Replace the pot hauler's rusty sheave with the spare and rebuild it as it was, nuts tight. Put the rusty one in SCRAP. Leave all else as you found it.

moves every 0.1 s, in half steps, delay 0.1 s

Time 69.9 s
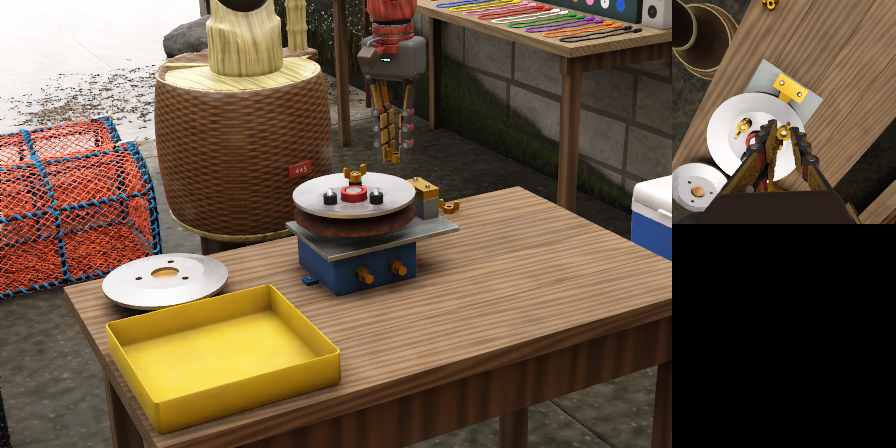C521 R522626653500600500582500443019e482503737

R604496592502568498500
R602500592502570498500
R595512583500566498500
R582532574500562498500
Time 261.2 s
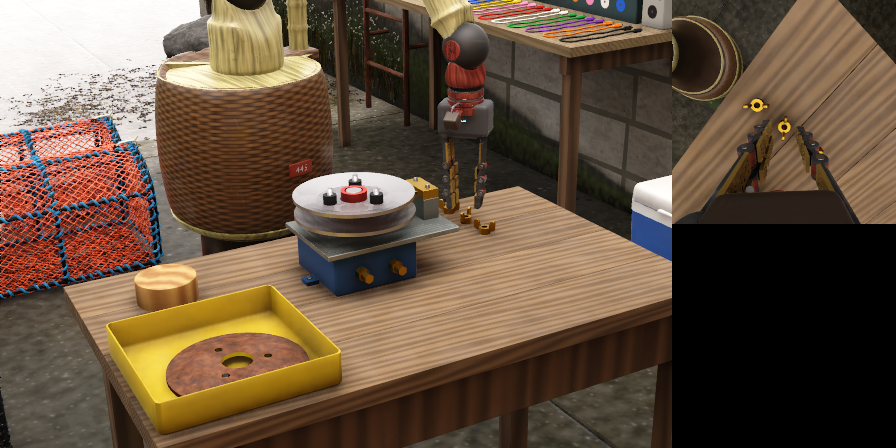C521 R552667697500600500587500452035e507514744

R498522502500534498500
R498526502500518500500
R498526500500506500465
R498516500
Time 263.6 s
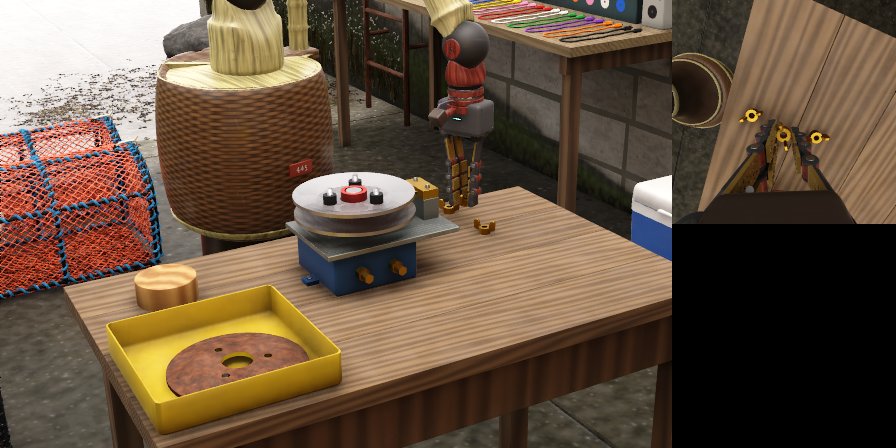C521 R552665697500600500575500433018e506512745

R498462502500496500500
R498434502500494500500
R496408500500490500500
R494384497500486500500
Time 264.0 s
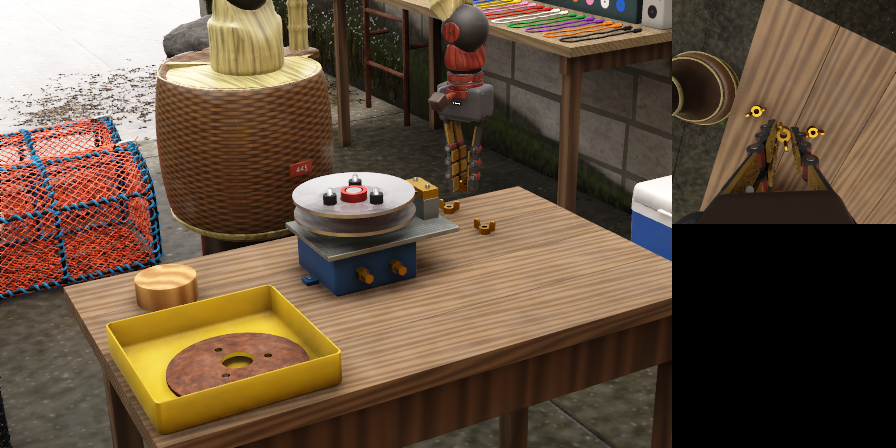C521 R552653698500600499578499437018e502505749

R489378495502484500500
R478388483502480500500
R463410472502476502500
R444434457500472502500
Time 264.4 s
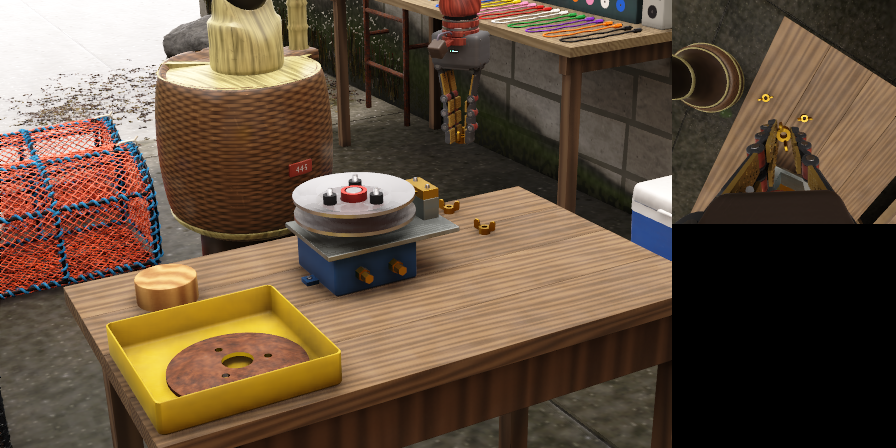C521 R548631695500600500586500449018e492494755

R428454443500468500500
R407474431500462500500
R396488422500458500500
R391496417500458502500
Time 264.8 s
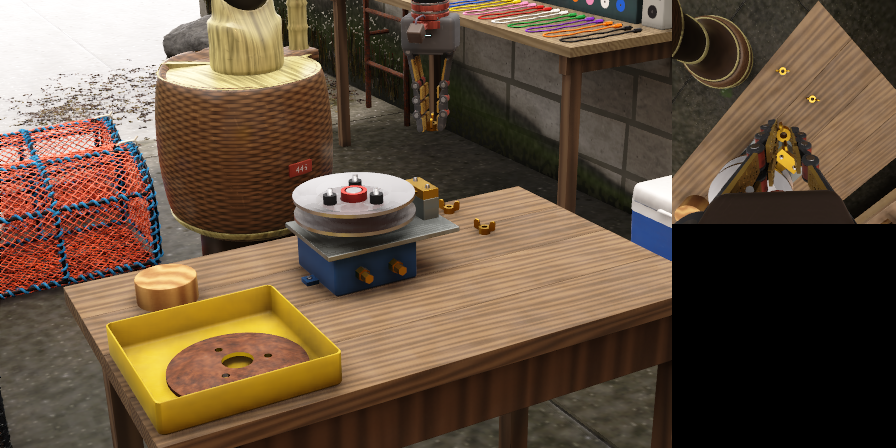C521 R530625681501600501596499474018e482491751

R391498417498458502500
R396496420498460502500
R405498429498462502500
R424504443498468502500
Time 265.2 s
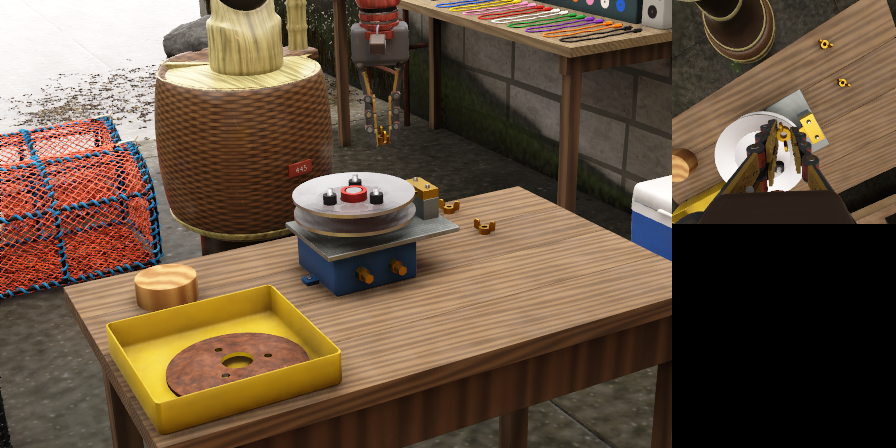C521 R509625664501600501600499503018e474493743

R444510457498476502500
R468524478498486502500
R487534492498492502500
R498534502
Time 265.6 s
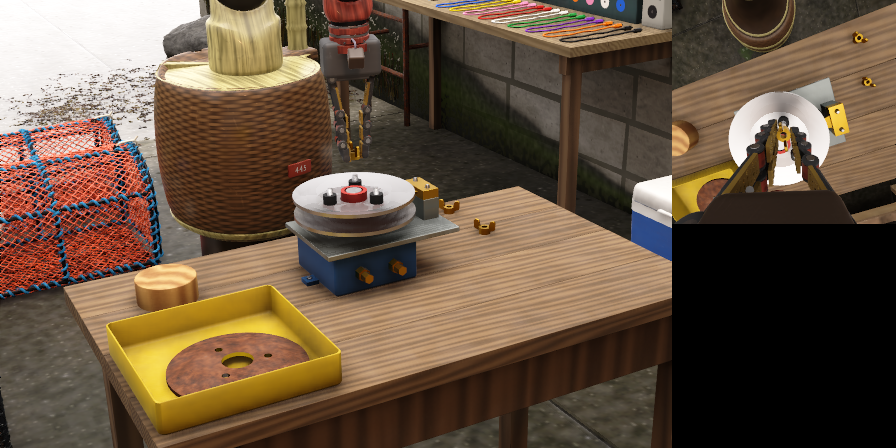C521 R500630658500600501599500515018e471496738

R500526502
R500514504
R500502502
hold
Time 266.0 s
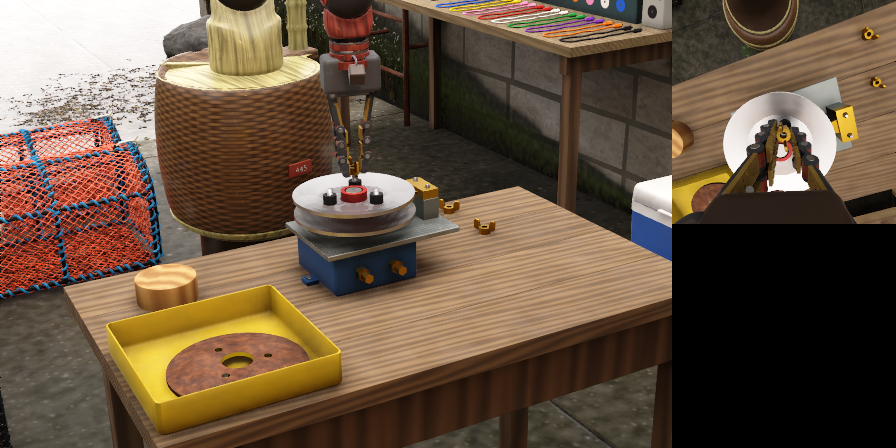C521 R500634658500600500599500515018e472498736

hold
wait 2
R502496504
R501496506
hold
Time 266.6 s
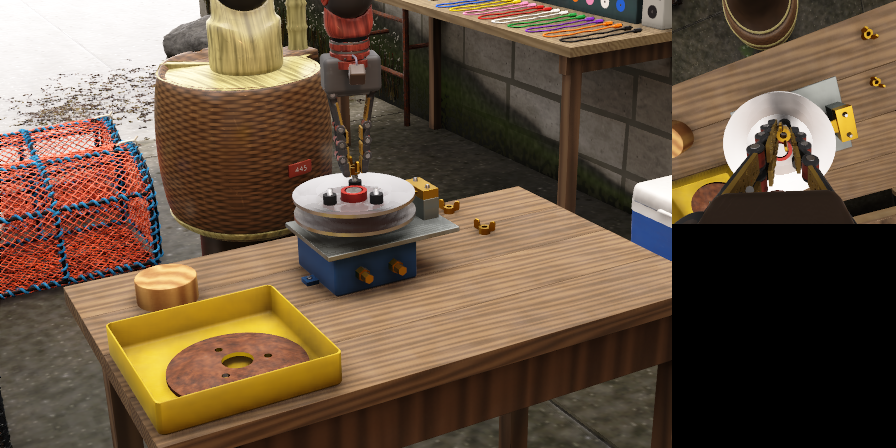C521 R501634658500600500599500515018e472498736

hold
hold
R500502502
R500506502
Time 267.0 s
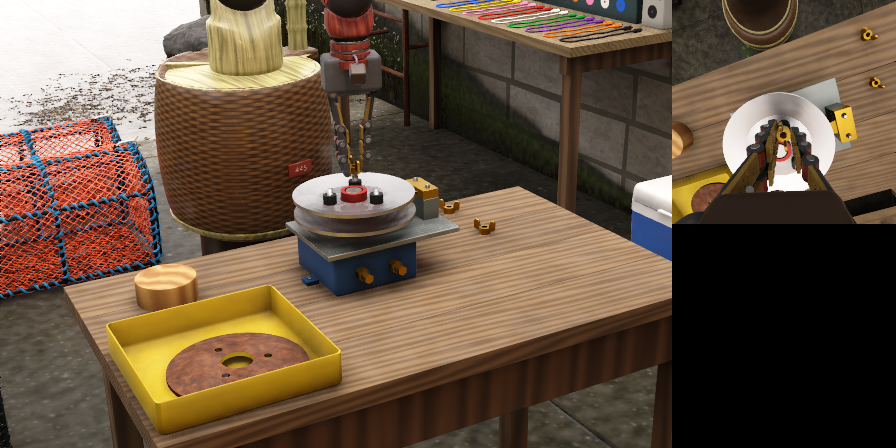C521 R501634658500600500599500515018e472498736

R500508502
R500506502
R500502502
hold
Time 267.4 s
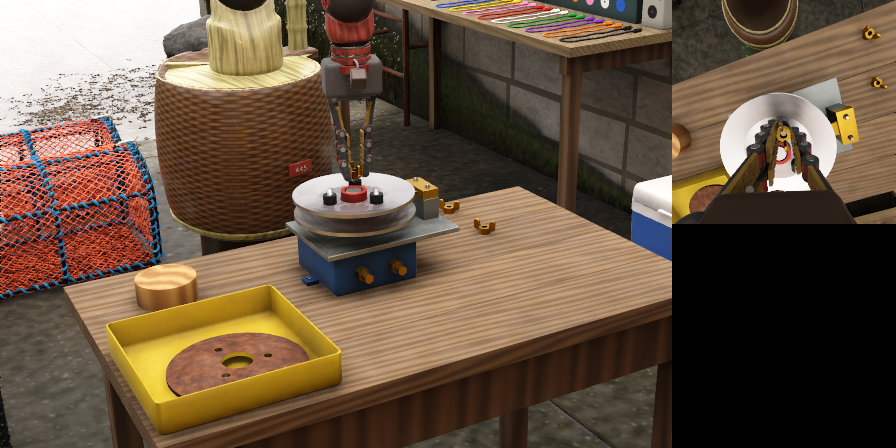C521 R501636658500600500599500515018e473499735

hold
R500500502500546500500
R500500502500594500500
R500500502500616498500
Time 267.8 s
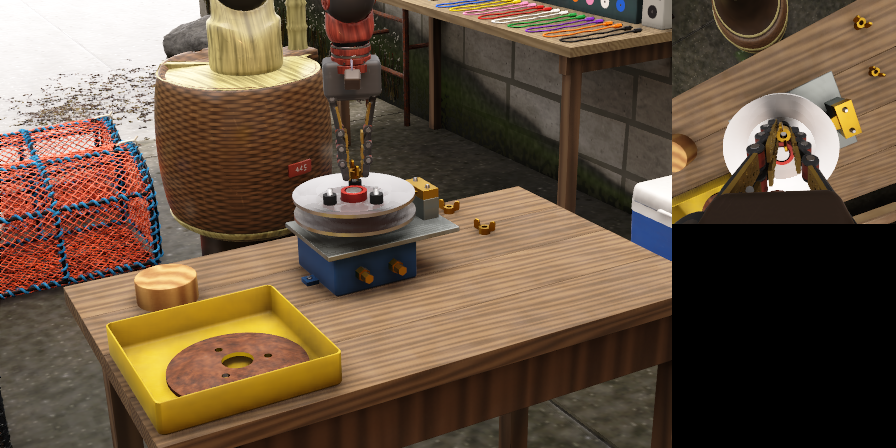C521 R501636658500600500599500484018e473499735

R500500502500616498500
R500498502500616500500
R500498502500618500500
R500498502500618498500
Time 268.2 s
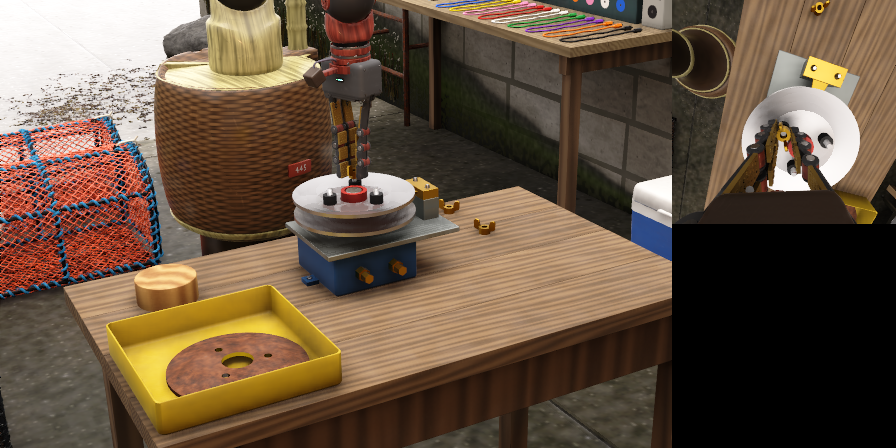C521 R501636658500600500554500416018e473499735

R500498502500618498500
R502498502500618500500
R502498502500616500500
R502498502500616498500
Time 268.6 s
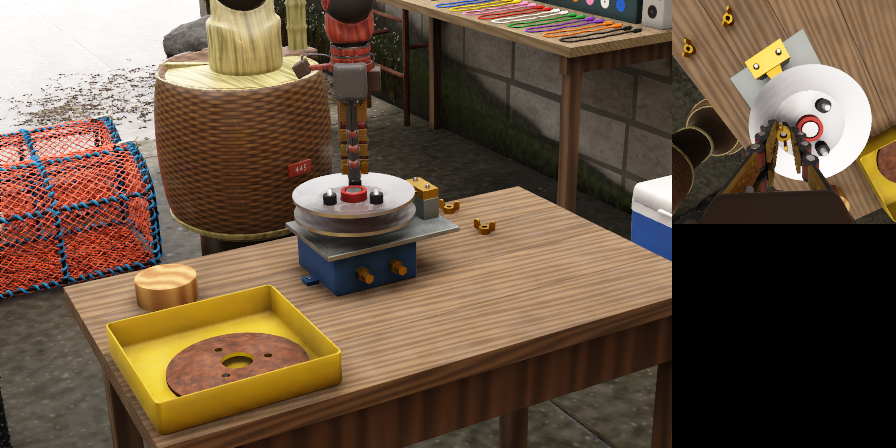C521 R500636658500600500473500404018e473499735

R502498502498618498500
R502498502500618498500
R502498502500616498500
R502498502500616500500
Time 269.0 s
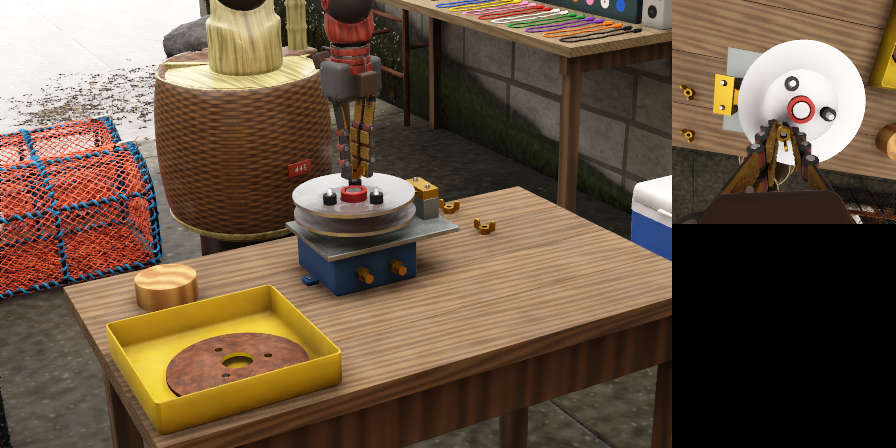C521 R500636659500600500410500456018e473499735

R502498500500618500500
R502498500498618498500
R502498500498618498500
R502496500498618500500
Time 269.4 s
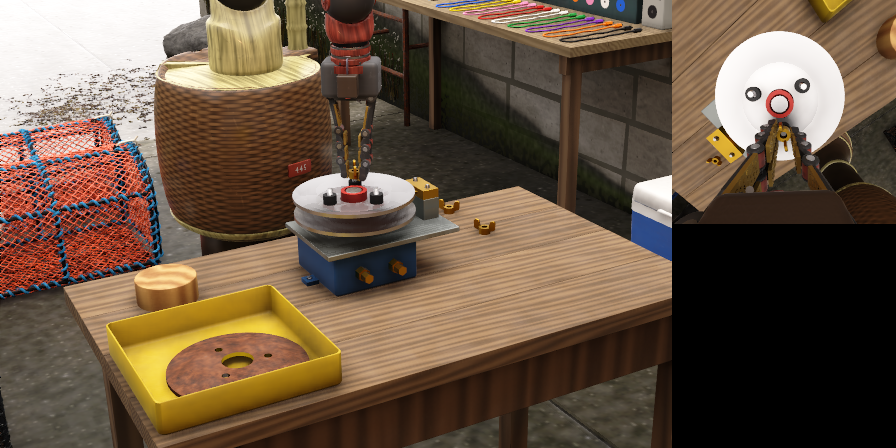C521 R501636659500600500408500538018e473500735

R502496500500616498500
R500496500498616498500
R500496500498618500500
R500496500498618500500
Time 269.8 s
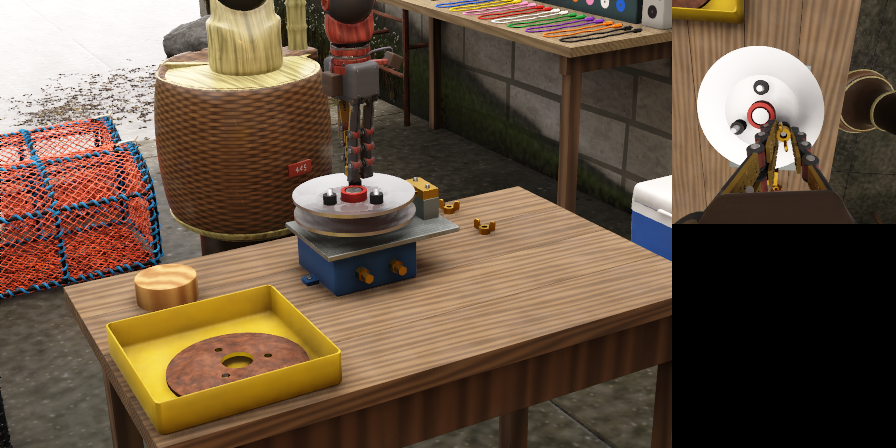C521 R501636659500600501467499594018e473500735

R500496500500616498500
R500496500500616498500
R500496500498616500532
R500496500500616500500
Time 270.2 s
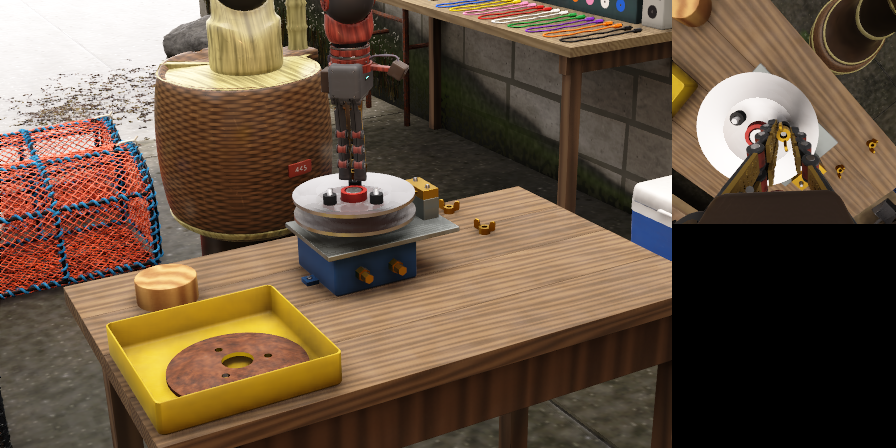C521 R501636659500600500549499587018e473500735

R500496500500610500500
R500496502500570500500
R500496502498518500500
R498496502498458500500
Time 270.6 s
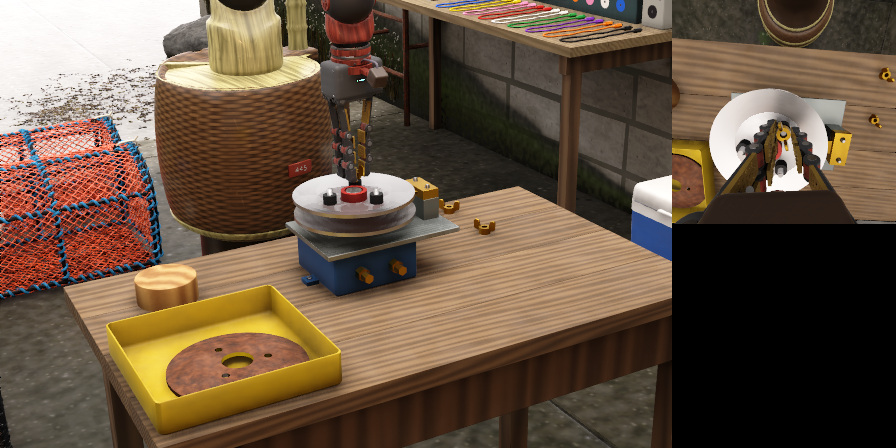C521 R501636658500600500585500553027e472499736

R498496504500410500500
R500496504500388500500
R500498504500384502500
R500496504500384502500
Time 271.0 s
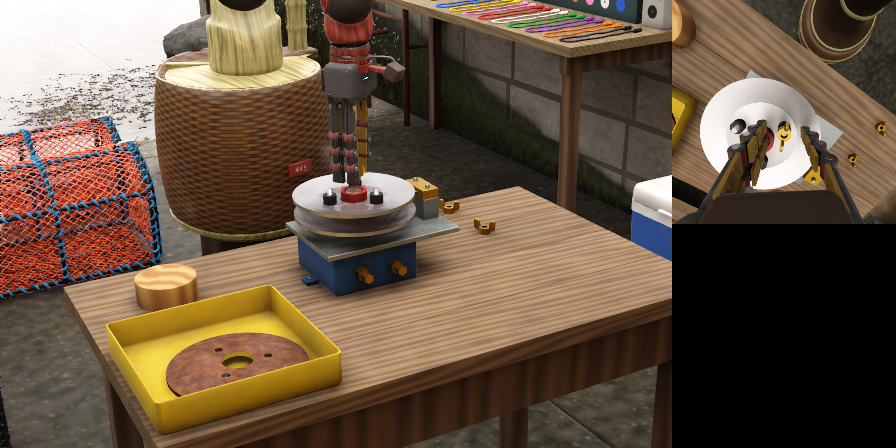C521 R501636658500600500528500596050e472499736

R500496504500384500500
R500496502500384500500
R498498502500384500500
R498496502500384500500
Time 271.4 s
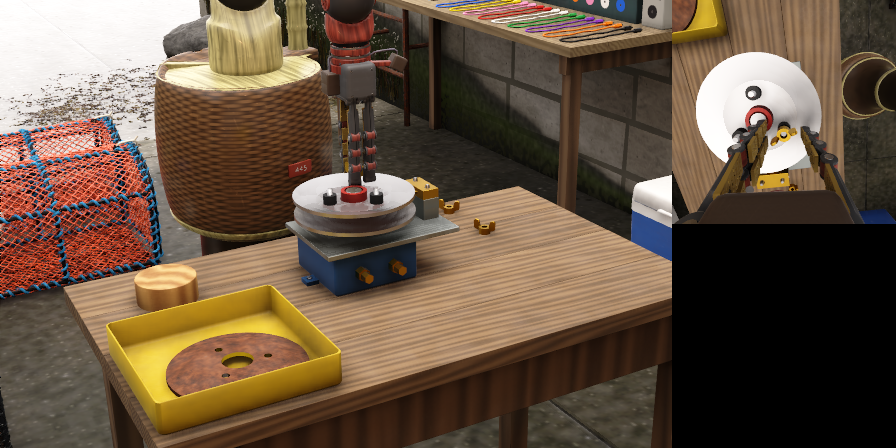C521 R501636659500600500447500585050e472500736

R498496504500386500500
R500496504498386500500
R500498504498384500500
R500496502500384502500
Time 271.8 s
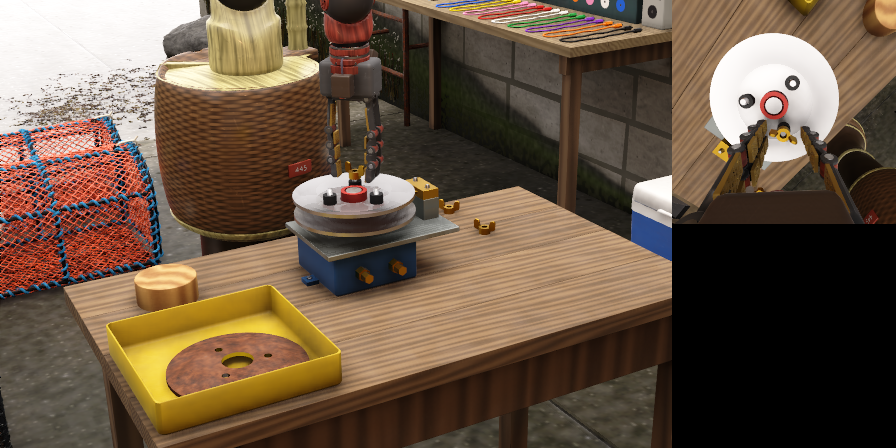C521 R500636659500600500401500517050e472499736

R500496502500384502500
R500496502500384500500
R500498502500384500500
R500496502500386500500
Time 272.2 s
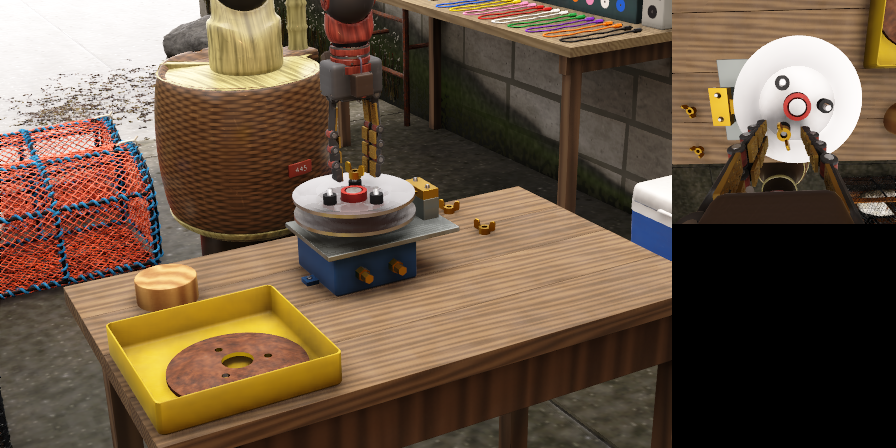C521 R500636659500600500422500438050e472499736

R500496504498384500500
R500496504498384500500
R500498504500384502500
R500498502500384502500
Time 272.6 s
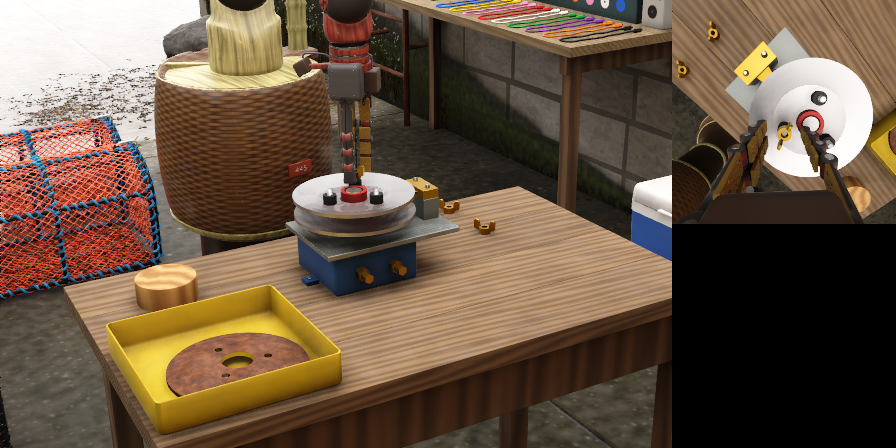C521 R500636659500600500495500400050e472499736

R500498502500384500500
R500496502500386500500
R500496502498386500500
R500496502498384500500
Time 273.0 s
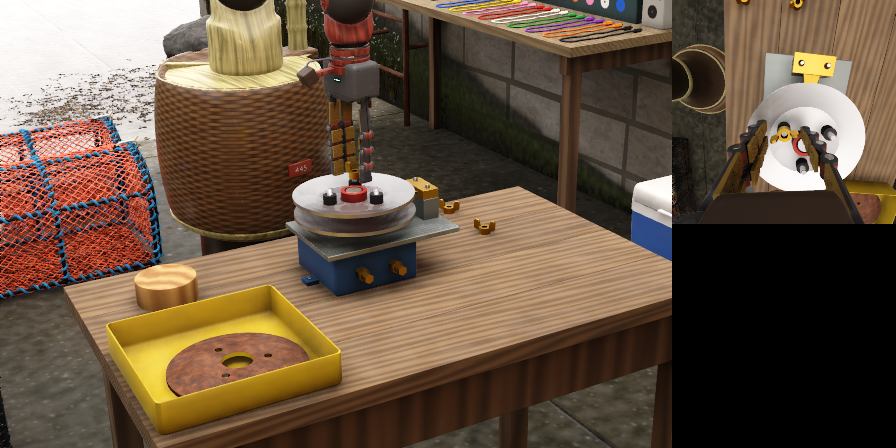C521 R501636659500600500571500429050e472500736

R500496504500384500460
R500496502500384500460
R500498502500392500460
R500498504498432500500
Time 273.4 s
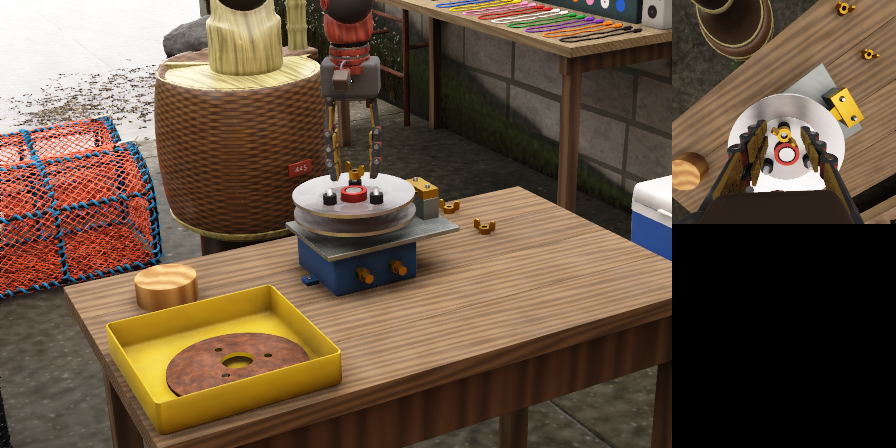C521 R501636659501600501600499504050e472500736

R500496504498474500500
R500494504500496500460
R500496502500500500460
R500498502500500500465
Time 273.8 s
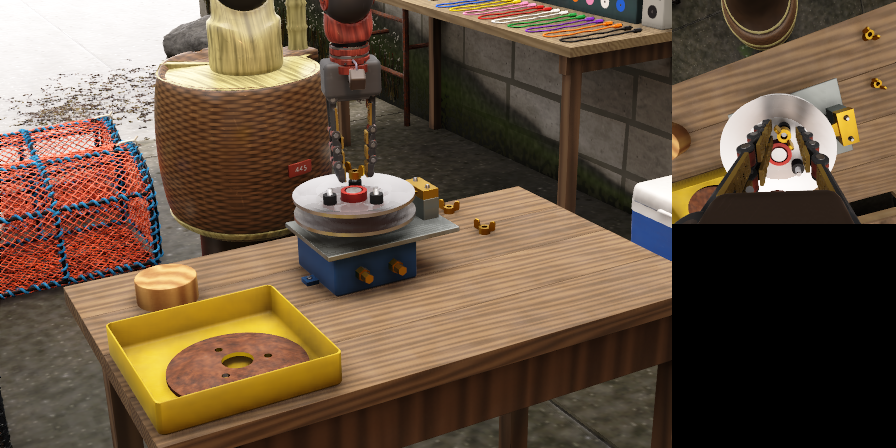C521 R501636659501600500599499516027e472500736

hold
R500496502
hold
hold
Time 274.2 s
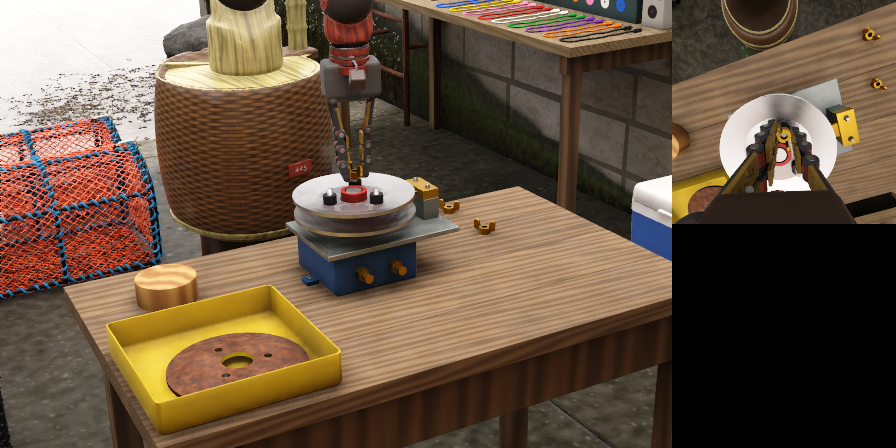C521 R501636659501600500599499516019e472500736

hold
R500496502500548500500
R500496502500594500500
R498496502500614500500
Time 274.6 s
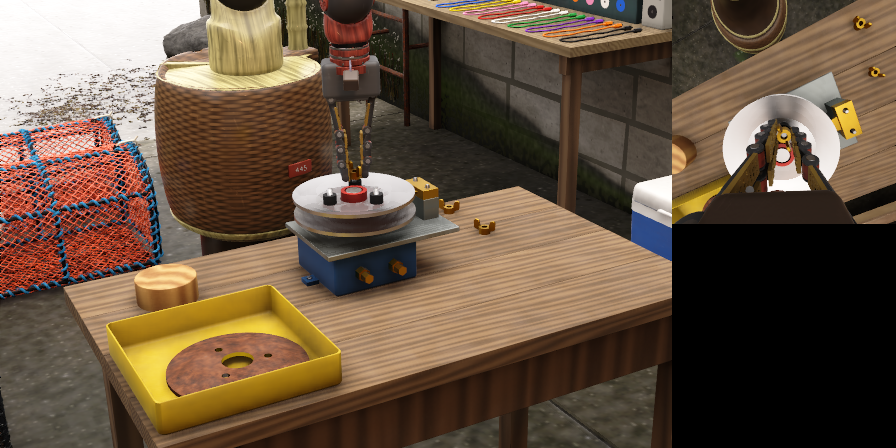C521 R501636659501600500599499483019e472500736

R498496502500616500500
R498496502500616500500
R498496502500616500500
R498496502500616500500
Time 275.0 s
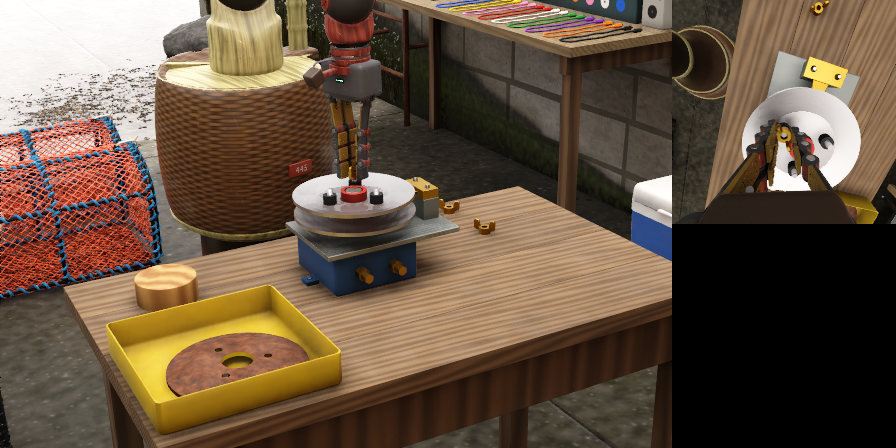C521 R501636659500600500553500415019e472500736

R498496502500616498500
R496496502500616498500
R496496504500616498500
R496496504500616500500
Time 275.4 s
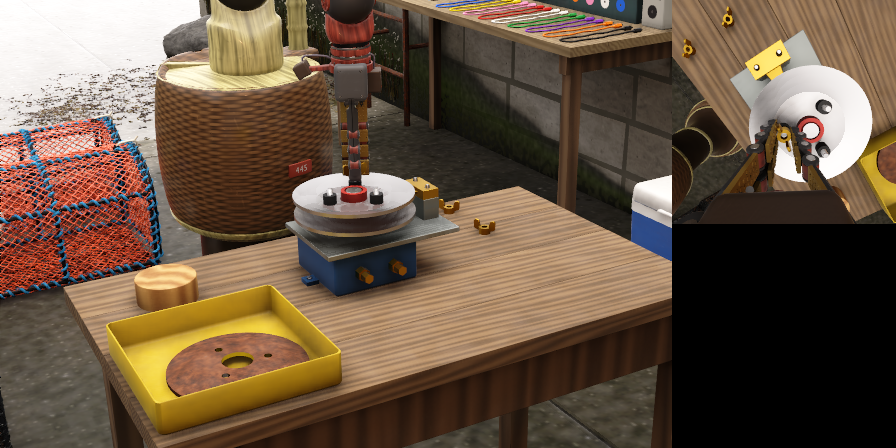C521 R501636658500600500473500404019e472500736

R496496504502616500500
R498496504502616498500
R497496506500616498500
R497496506500618500500
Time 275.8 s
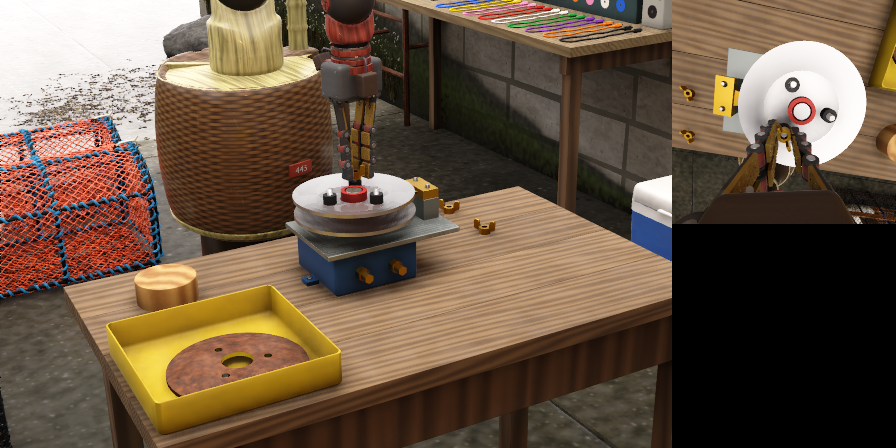C521 R501636658500600499410500456019e472500736

R497496506502618498500
R497496506502616498500
R497496506502616498500
R499496506500616498500
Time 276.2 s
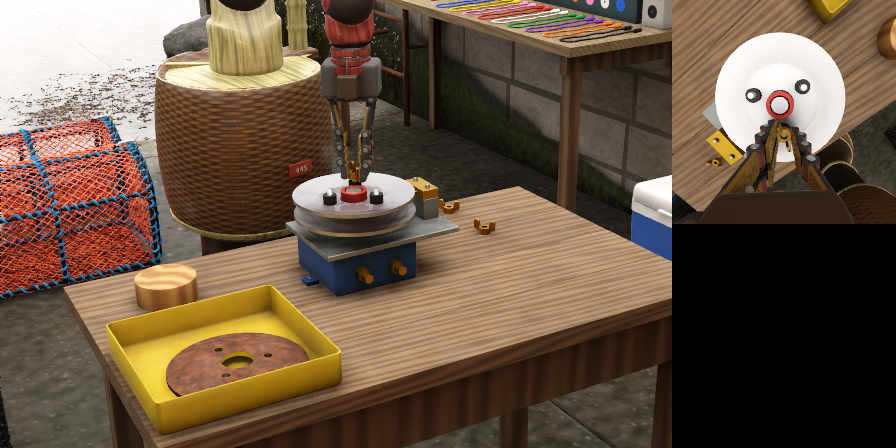C521 R501636658500600500408500539019e472500736

R499496506500616498500
R499496506500616498500
R500496504500616498500
R500496504500616498500
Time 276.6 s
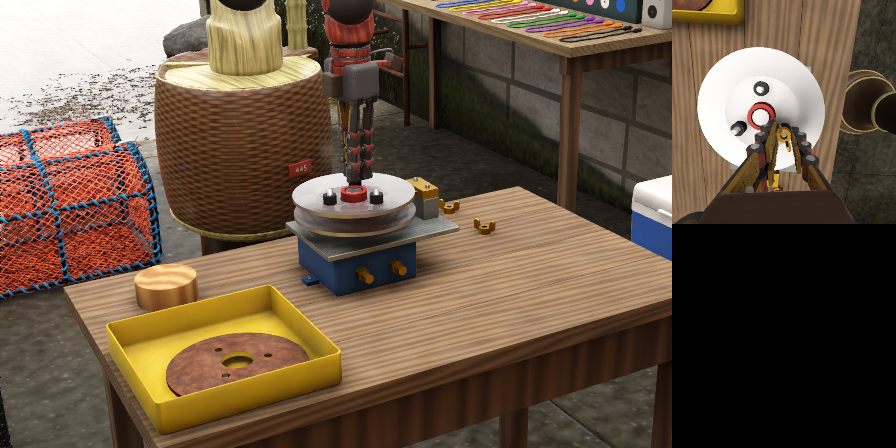C521 R500637658499600500467500594019e472500736

R500496504500616498500
R500496504500616498500
R500496504500616498532
R500496502500616498500
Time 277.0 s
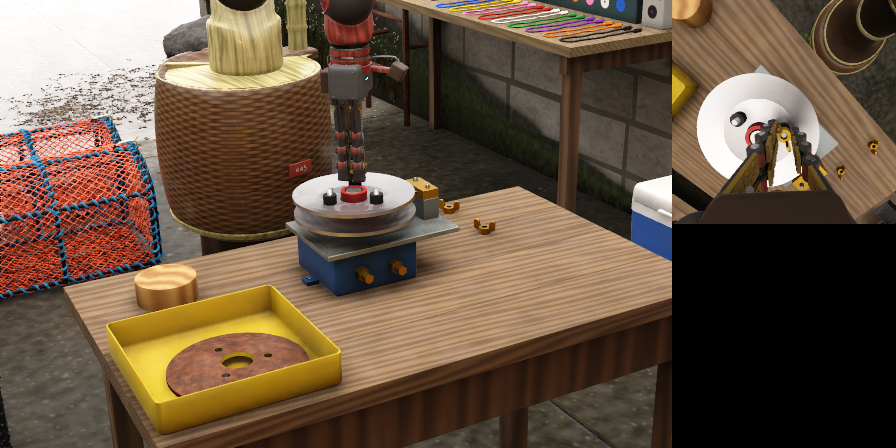C521 R500637659500600500549500587019e472500736

R500496502500608500500
R500496502500570500500
R500496502500520500500
R500496502500458500500
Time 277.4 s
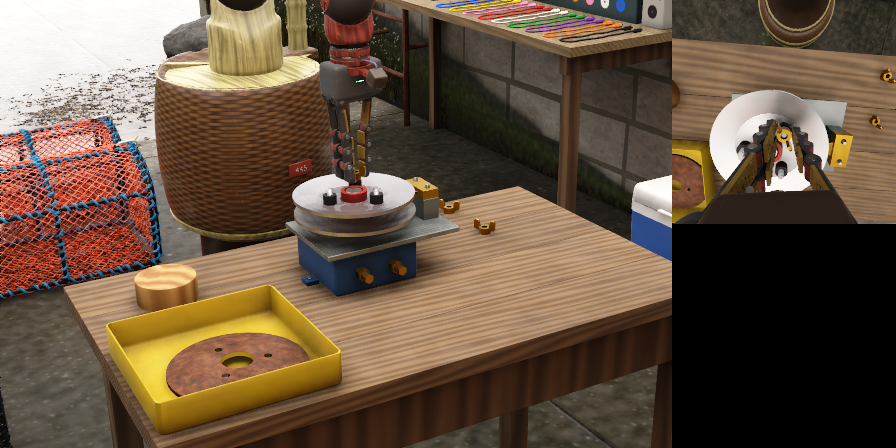C521 R500637659500600500585500553030e472500736

R500496502500410500500
R500496502500388500500
R500496502498384500500
R500496504498384500500
